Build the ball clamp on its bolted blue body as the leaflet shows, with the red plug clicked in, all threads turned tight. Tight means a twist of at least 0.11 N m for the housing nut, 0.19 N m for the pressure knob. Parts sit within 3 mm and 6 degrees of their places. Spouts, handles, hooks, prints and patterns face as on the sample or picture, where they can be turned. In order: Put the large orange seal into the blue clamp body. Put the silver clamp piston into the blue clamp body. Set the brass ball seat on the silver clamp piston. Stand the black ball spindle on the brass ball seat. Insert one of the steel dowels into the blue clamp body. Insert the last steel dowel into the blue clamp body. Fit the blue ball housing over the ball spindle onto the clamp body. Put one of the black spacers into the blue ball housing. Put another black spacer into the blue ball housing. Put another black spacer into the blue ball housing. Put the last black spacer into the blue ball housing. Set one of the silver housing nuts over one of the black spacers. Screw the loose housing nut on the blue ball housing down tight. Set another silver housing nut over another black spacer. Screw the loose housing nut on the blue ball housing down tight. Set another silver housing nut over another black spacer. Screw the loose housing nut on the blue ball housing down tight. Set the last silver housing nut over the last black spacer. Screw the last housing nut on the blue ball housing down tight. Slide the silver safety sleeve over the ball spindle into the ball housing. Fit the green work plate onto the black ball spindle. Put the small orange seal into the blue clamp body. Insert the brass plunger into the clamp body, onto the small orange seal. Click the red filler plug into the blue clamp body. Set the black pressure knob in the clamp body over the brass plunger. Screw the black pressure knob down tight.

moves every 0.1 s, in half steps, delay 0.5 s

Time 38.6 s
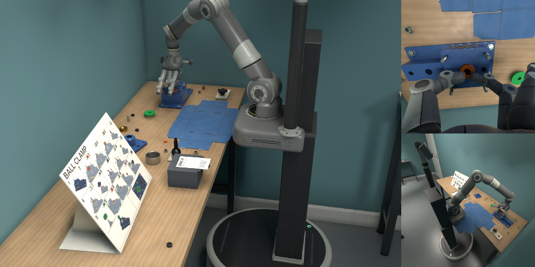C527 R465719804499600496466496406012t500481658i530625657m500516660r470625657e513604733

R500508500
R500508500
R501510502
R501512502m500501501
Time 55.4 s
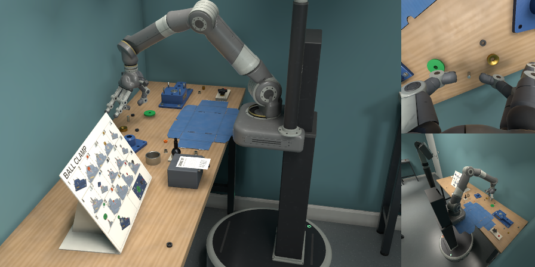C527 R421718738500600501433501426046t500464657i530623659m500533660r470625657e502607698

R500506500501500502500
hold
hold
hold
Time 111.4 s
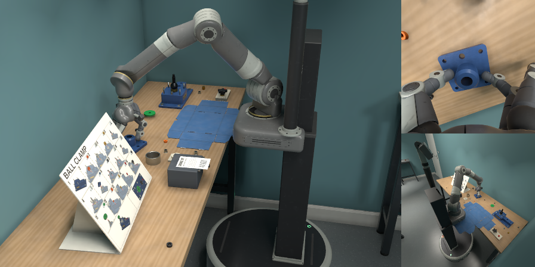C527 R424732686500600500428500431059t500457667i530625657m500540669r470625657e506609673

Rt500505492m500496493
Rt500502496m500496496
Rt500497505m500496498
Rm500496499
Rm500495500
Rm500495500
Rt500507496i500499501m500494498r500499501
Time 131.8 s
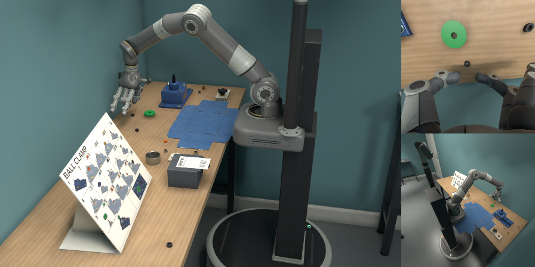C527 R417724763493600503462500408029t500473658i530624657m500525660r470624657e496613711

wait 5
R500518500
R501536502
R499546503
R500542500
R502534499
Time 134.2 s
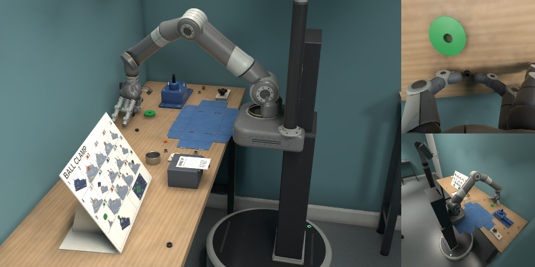C527 R417737763493600503461500408022t500476658i530625657m500521660r470624657e492617713

Rt500504500m500495500
Rt500501498i500499501m500498498r500499501
Rt500501498i500493506m500496497r500495504
Rr500493506
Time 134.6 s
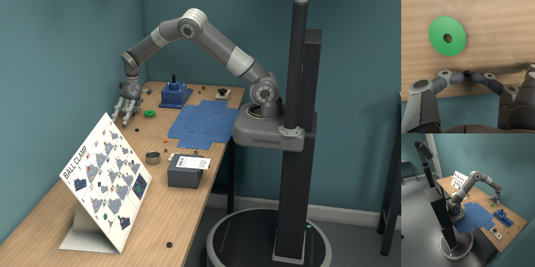C527 R417737763493600503461500408013t500479658i530625657m500516660r470624657e492617713

Rt500503498i500493506m500495498r500493506
Ri500492506r500492506
R503490503i500492506r500493505
R509472505e510488493
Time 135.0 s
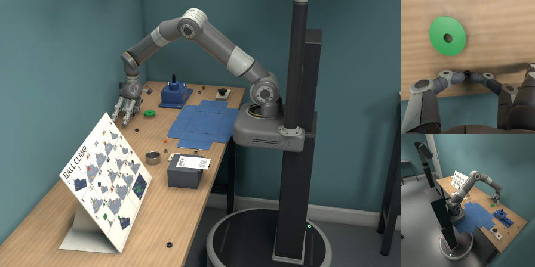C527 R417737763493600503461500408010t500481659i530625657m500514660r470624657e492617713

R526458514i500494504r500495503
R552452527500502500500r500495503
R573450539i500497502r500495503
R582448544i500497502r500496503
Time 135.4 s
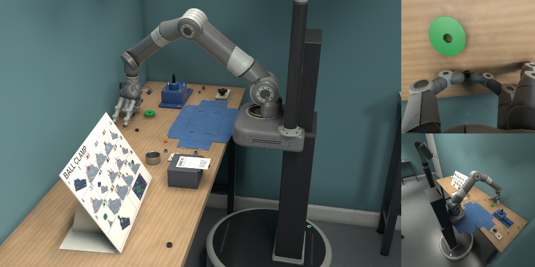C527 R417737763493600502461500408010t500480658i530616664m500513660r470615665e492617713

R585448545499502498500
R585450545
R583450546499502498500
R585450545
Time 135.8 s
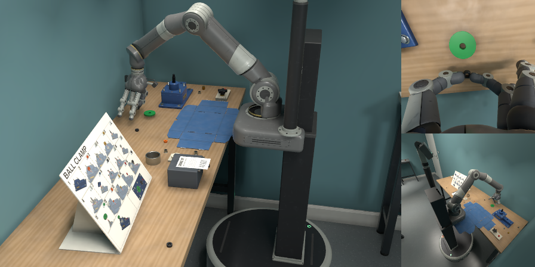C527 R425728767493600503461500408010t500480658i530609669m500513660r470609669e497611713

R584450543499502498500r500501499e553470500
R585450545
R578458541499502498500
R570474538r500499500
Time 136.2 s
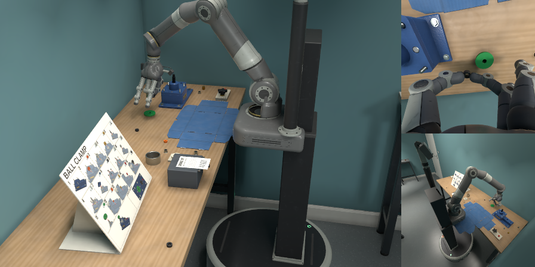C527 R443717777493600503460499408010t500480658i530607670m500513660r470606671e510601716

R553502528
R533528518502502499500
R515542509
R506538504
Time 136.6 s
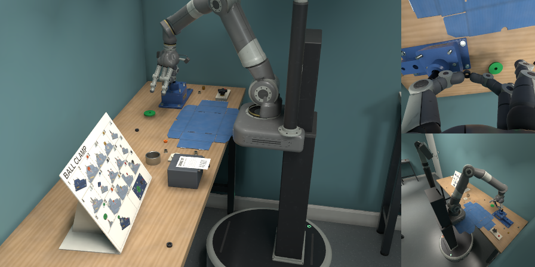C527 R462706786493600502459499409010t500480658i530607670m500513660r470606670e523594717

R501524502
R499510498
R499502498
R500500500
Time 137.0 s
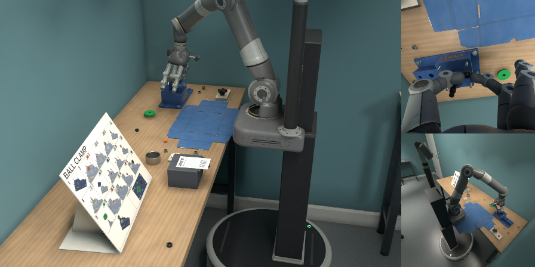C527 R472708792493600503458499409010t500480658i530607670m500513660r470605671e528592718

hold
hold
hold
R502504499
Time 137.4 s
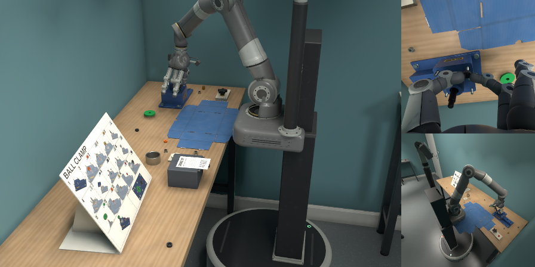C527 R472712792493600503458500409010t500480658i530607670m500513660r470605671e526593720

R502508499
R500510500
R496508502
R496506502
R497504503
R499504503
R502504499
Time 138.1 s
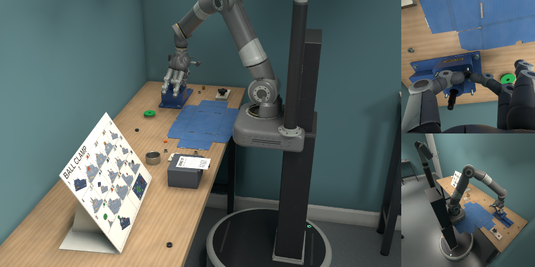C527 R473713792493600503458500409010t500480658i530607670m500513660r470605671e525594720

hold
hold
hold
R501510502
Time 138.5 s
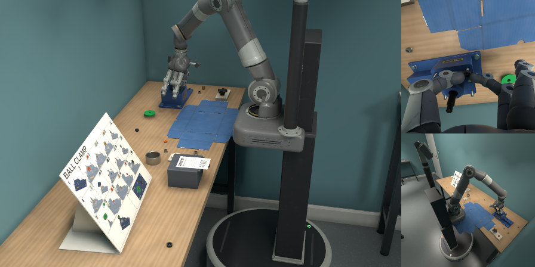C527 R472715792493600503458500409009t500481658i530607670m500513660r470605671e524594720

R500518500
R500522500
R500518500
R500510500
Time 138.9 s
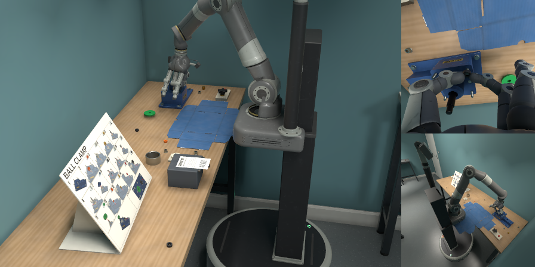C527 R472715792493600503458500409009t500481658i530607670m500513660r470605671e524594721

R502506499
hold
hold
hold
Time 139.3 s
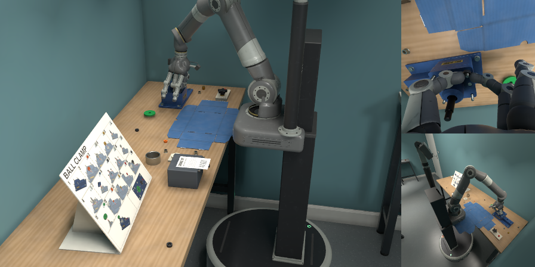C527 R472718792493600503458500409009t500481658i530607670m500513660r470605671e523595721

Rt500501500m500497499
R500504500t500500501m500499500
Rt500498500m500501500
Rt500497500m500503500
Rt500495500m500505500
hold
Rt500498500i500501499m500504500r500501499
Ri500509494m500503500r500510494
R500496500t500501500i500513490r500513492
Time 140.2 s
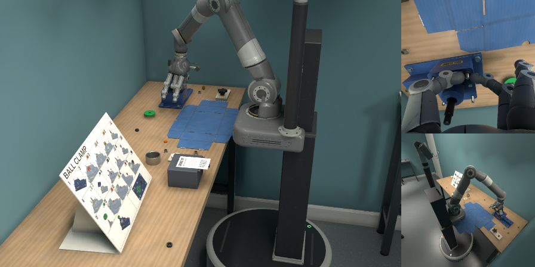C527 R472719792493600503458500409010t500480658i530607670m500514659r470605671e522595722

R499480498i500514490r500513491
R497462495t500497501i500510492m500505501r500510492
R485456476499506498500i500506495r500507494
R470462454499512498500t500496500i500503497e506490466
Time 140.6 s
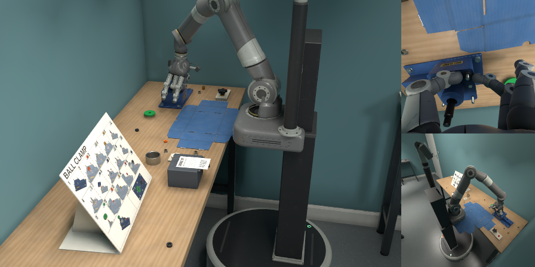C527 R472720792493600503458500409019t500476657i530607670m500519659r470606670e522596722

R454484433499518498500m500502500r500503497
R447506419498522496500
R444514418498522496500
R444514418497522499500
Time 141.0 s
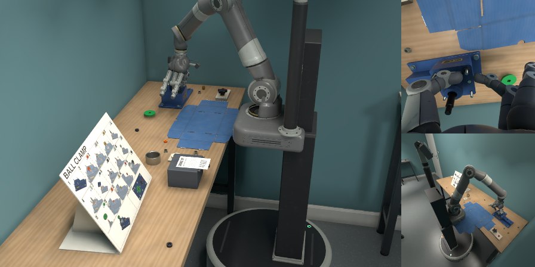C527 R472714791493600503457500410023t500476658i530622659m500522660r470620661e524594721

R446514417497522499500
R446516417499522498500
R444514416499520498500e472514462
R444514416497520499500e469516461
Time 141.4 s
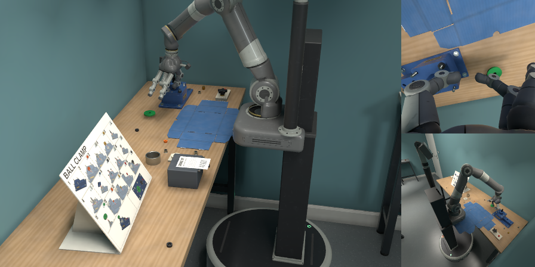C527 R462712776496600503444500417028t500473657i530624657m500525660r470624657e524593713

R444514418497522499500e470518463
R446514417497522499500e471520465
R445514415497522499500e471520465
R446514417497520499500e471522465
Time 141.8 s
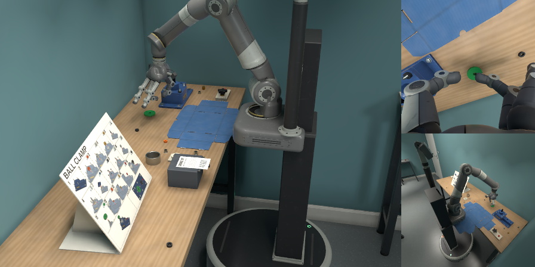C527 R449715758498600503431500427028t500473657i530624657m500525660r470624657e520594706

R450516426496518500500e471524467
R458516438498516501500
R475518461498510501500
R490522483498504501500
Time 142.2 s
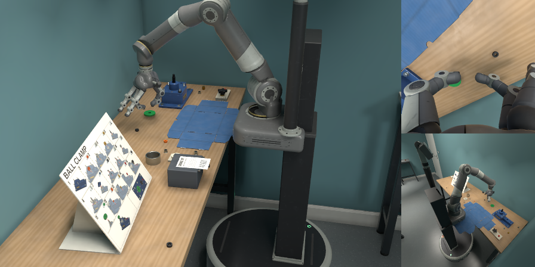C527 R437718739499600502420501440028t500473657i530624657m500525660r470624657e513598697

R497516499
hold
hold
hold
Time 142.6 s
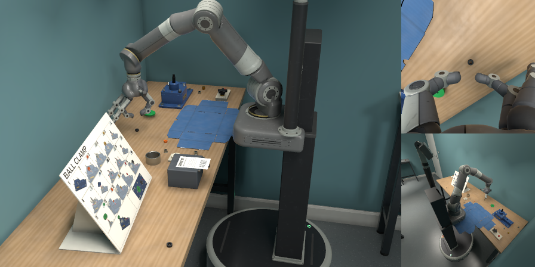C527 R427722724500600501413501451029t500473657i530624657m500525660r470624657e506604690

hold
hold
R500518500
R500536500
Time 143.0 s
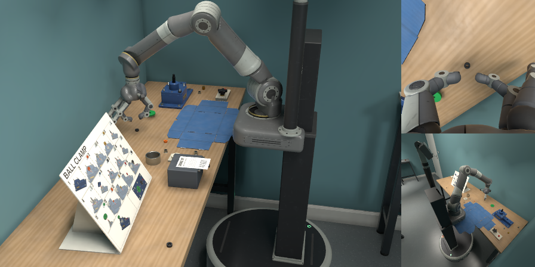C527 R426724723500600500412500452029t500473657i530624657m500525660r470624657e504605689

R501544502
R501542502
R502534499
R500526500
R500514500
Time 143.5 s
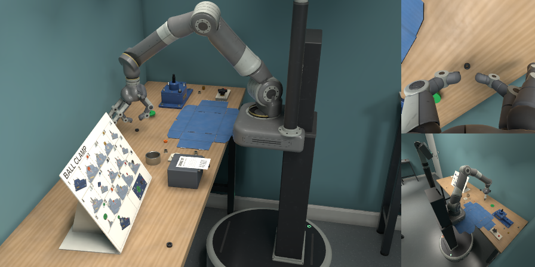C527 R426727723500600500412500452029t500473657i530624657m500525660r470624657e504606689

hold
hold
hold
hold
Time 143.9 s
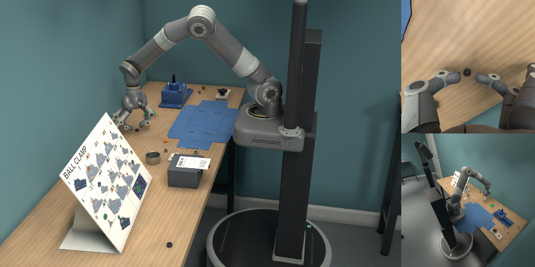C527 R427735723500600500412500452029t500473657i530624657m500525660r470624657e500609689

R500502500t500506500m500495500
hold
Rm500495500
Rt500503500m500495500
Rt500502500m500495500
Rt500502500m500495500
Rt500503500m500495500
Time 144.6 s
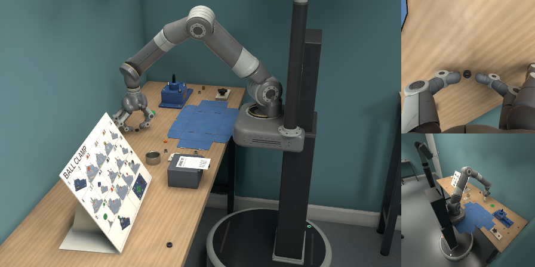C527 R427737723500600500412500452027t500473657i530624657m500524660r470624657e499610689

Rt500504500m500495500
Rt500504500m500495500
Rt500499500m500499500
Rt500501499i500498502m500497498r500498502
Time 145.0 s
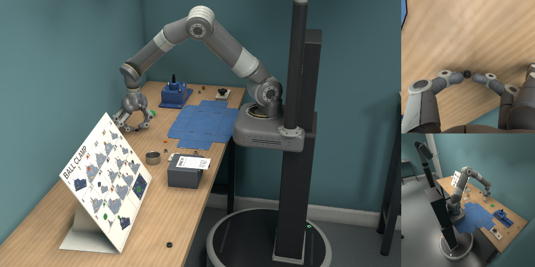C527 R427737723500600500412500452016t500479658i530624657m500518660r470624657e499610689

Rt500502498i500494505m500496497r500495504
R500498500t500503498i500493506m500495497r500493506
R501482502i500492506m500496498r500492506
R501462506i500492506r500493505
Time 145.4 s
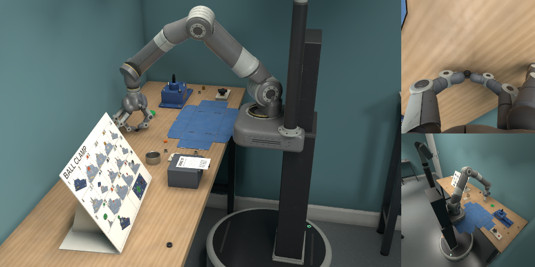C527 R427737723500600500412500452009t500481658i530624657m500514661r470624657e499610689

R502444519i500492506r500493505
R506436537i500492505r500494504
R508446565500502500500i500492505r500495504e515486522
R511462585r500495503e501496530
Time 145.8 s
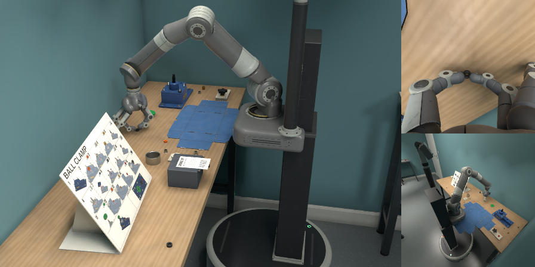C527 R427737723500600500412500452009t500481658i530620661m500513660r470621660e499610689

R511476596r500495503e493500538
R513482600
R515486599
R514486597
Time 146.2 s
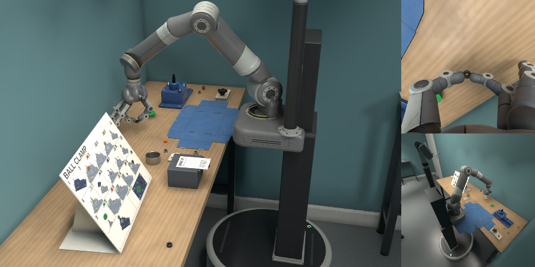C527 R427726727500600500412500452009t500481658i530611667m500513660r470612666e504605692

R514486597
R517484598
R519484599e489516543
R521484598
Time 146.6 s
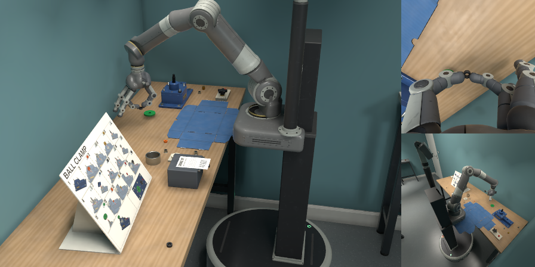C527 R430719747500600500412500453009t500481658i530606671m500513660r470607669e503605700

R525486597
R531486596
R538484592
R545484587
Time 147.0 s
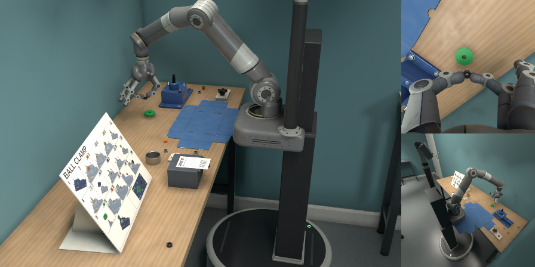C527 R433716769500600500412500453009t500481658i530606671m500513660r470606670e502607710

R554486583502502499500
R560486578e511502534
R557490566e512502530
R547496553e511502528
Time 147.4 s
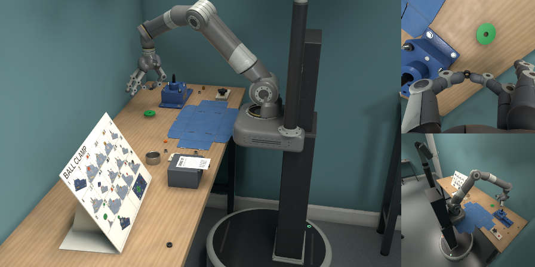C527 R439713790500600500412500453009t500481658i530606671m500513660r470606670e500610721

R528508531e504504518
R510520511
R502518499
hold
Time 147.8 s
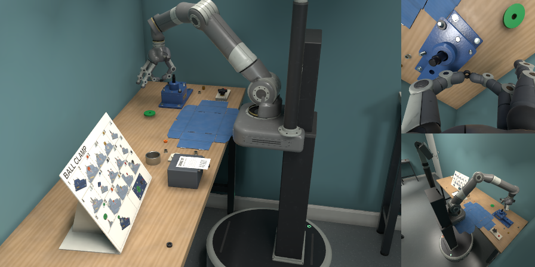C527 R450709809500600500412500453009t500481658i530606671m500513660r470606670e503611731

hold
hold
hold
R499504498
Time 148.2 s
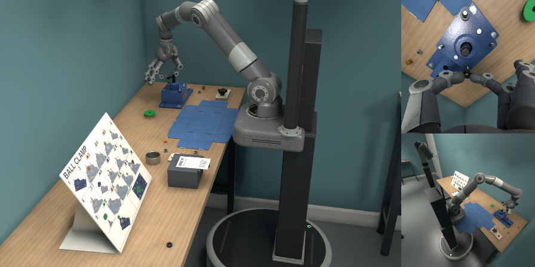C527 R457711817500600500411500453009t500481658i530606671m500513660r470606670e504612735

R500510496
R499510498
R499508503
R498506505
